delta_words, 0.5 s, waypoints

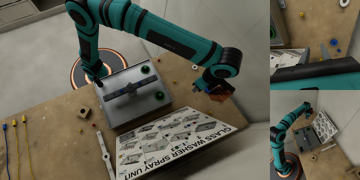R 284 613 239, -1 100 0, 83 1 56, 36. Camera 712, -5 93 36, 100 6 0

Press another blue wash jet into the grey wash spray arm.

R right 122 down 40 near 12 cw 8 tipright 1
